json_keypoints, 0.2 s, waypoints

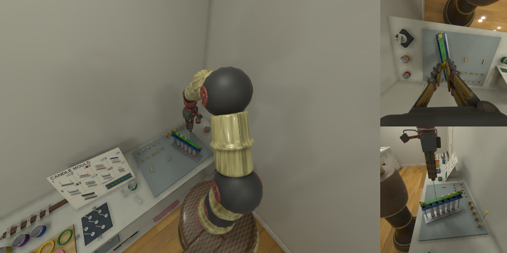R 496 -203 376, 0 0 -100, -15 99 0, 12. Base. Camera 39 143 1057, 52 -39 -76, -60 -80 0
{"arm": {"points": [496.0, -203.3, 495.7, 498.2, -218.9, 375.7, 493.4, -187.4, 375.7]}, "base": [0.0, 0.0, 0.000]}

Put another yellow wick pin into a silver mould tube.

{"arm": {"points": [495.7, -202.6, 461.4, 497.6, -216.6, 341.4, 493.3, -188.3, 341.5]}, "base": [-0.1, -0.1, 0.000]}
